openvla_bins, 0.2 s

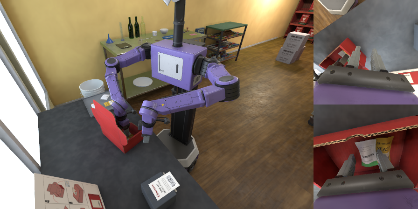R -214 180 984, -4 83 56, 73 40 -55, 61. L -53 172 810, -11 71 70, -5 70 -72, 32. Base. Camera 763, -2 -80 -61

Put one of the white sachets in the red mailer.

128 129 129 128 128 128 189 128 128 128 128 128 128 87 128 128 128
